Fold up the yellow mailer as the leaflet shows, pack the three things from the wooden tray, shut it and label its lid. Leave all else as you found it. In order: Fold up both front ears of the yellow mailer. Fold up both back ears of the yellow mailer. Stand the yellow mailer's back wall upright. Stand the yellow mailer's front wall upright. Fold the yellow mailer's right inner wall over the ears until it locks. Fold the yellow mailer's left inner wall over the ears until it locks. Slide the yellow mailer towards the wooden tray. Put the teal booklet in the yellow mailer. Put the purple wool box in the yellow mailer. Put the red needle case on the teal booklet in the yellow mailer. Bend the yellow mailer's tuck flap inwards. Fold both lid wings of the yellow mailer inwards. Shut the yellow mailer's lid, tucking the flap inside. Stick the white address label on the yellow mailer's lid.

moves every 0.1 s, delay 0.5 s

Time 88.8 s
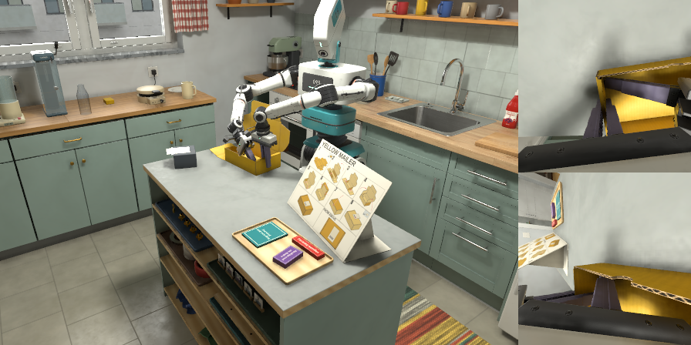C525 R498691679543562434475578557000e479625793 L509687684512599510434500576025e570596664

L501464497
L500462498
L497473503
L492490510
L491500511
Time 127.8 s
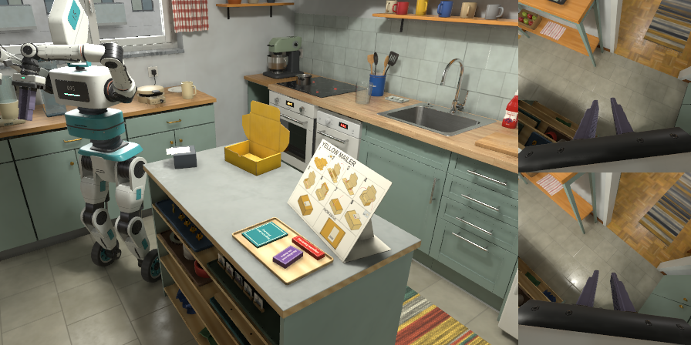C525 R208610645487593465407500536028e172554723 L266610622486593465407500536029e350553657

B575504551
B575503550
B574503550
B573503550
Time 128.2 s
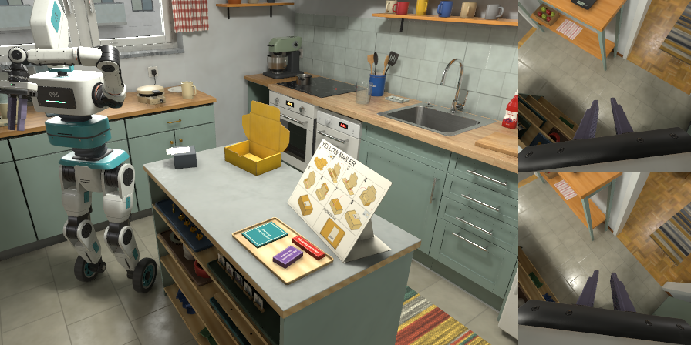C525 R215610603492593464402500522028e168554675 L276610590492593463402500522029e354553637

B573503549
B572503548
B570503548
B568503547
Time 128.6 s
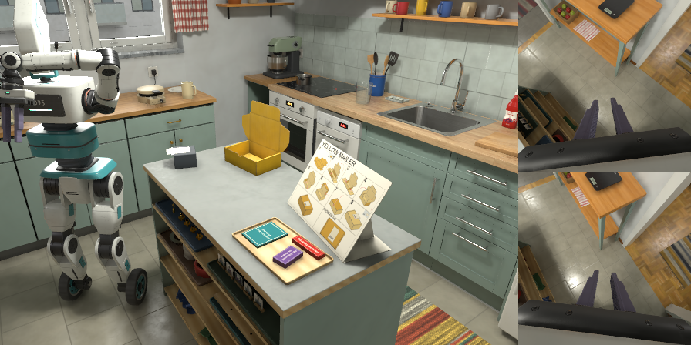C525 R229610563498593463400500507028e171554626 L291610559497593462400500507029e361553617

B566503545
B564503543
R500500500 B562502541
B559502540
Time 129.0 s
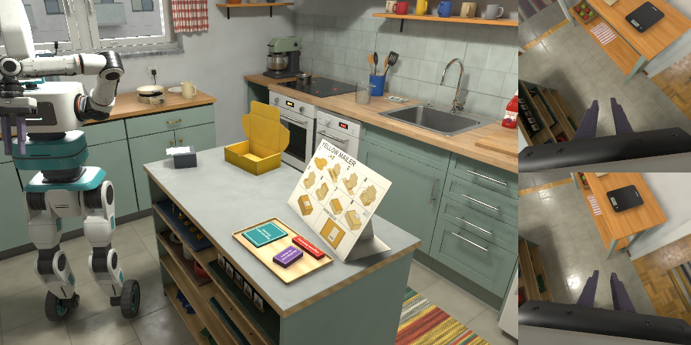C525 R248610526503593463400500492028e182554581 L310610532503593462400500492029e370553600

B556502538
L500500501 B553502536
B550501534
B546501531
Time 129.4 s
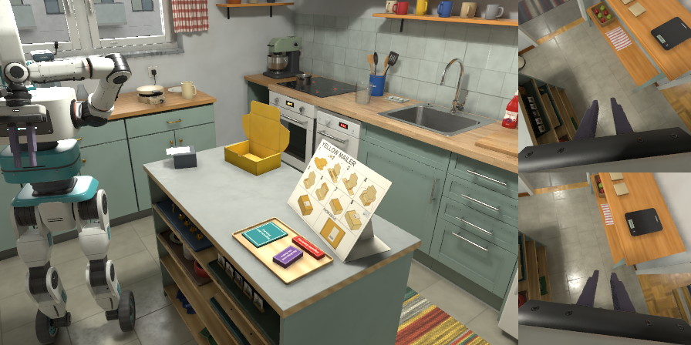C525 R270610496508593464402500478028e196554542 L331610510508593463402500478029e381553586

B543501529
B539501526
B535501524
B531501521
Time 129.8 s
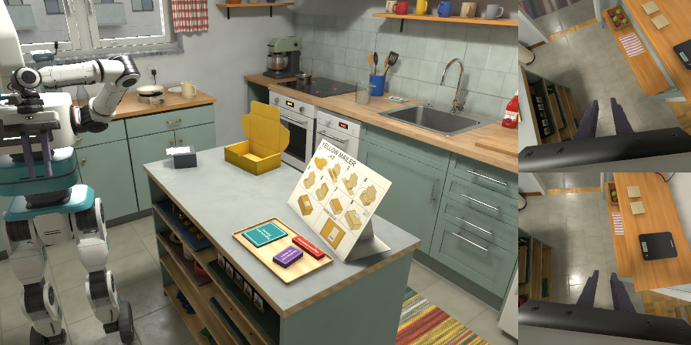C525 R292610473512593465406500467028e213554511 L351610494512593464406500467029e391553575

B527501518
R499500500 L499500500 B523500515
B519500513
B514500510
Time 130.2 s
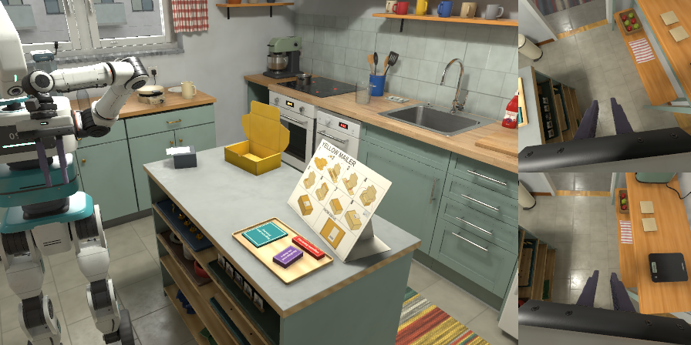C525 R310610458515593466409500459028e227554490 L367610483515593466409500459029e399553568

R499499501 B509500507
B505500503
B502500502
B502500505
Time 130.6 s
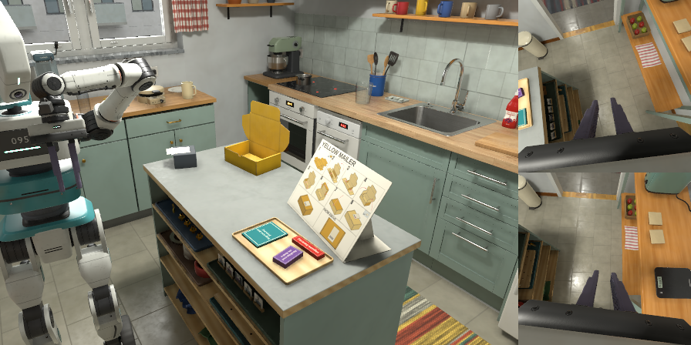C525 R321610449517593467411500454028e236555477 L377610477517593466411500455029e404553564

B504500512
B507500519
B509500525
R501501500 L501500500 B511500531
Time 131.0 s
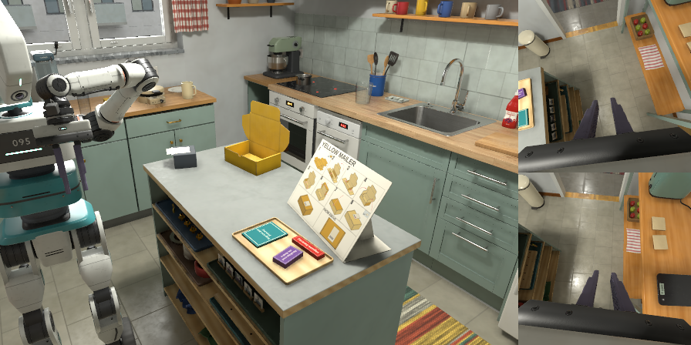C525 R325610446518593467412500453028e238554474 L380610475518593467412500453029e406553563

B513500537
R501500500 B515501543
B517501549
B519501555
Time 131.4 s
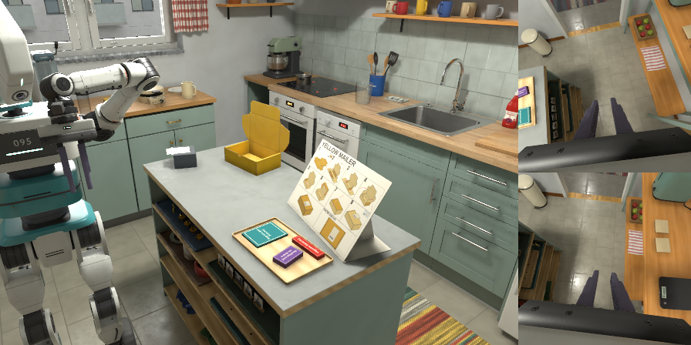C525 R331610446519593468414500449028e245555469 L385610477519593467414500449029e407553567

R501500501 B521501559
B522501563
R501500500 L501500501 B523502568
B525502572
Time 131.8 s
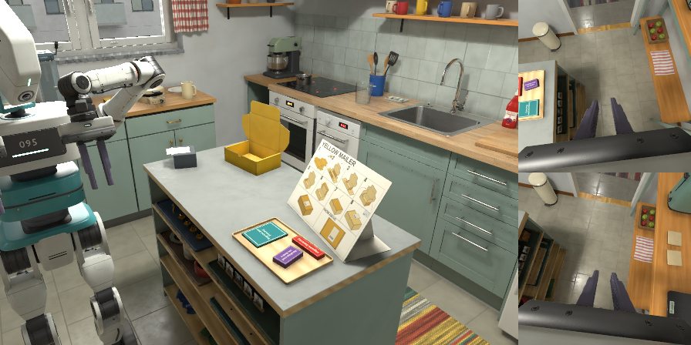C525 R349610446523593471421500439028e262554458 L399610484523593470420500439029e411553576

B526502575
B527502578
R500500500 B527502580
B528502582
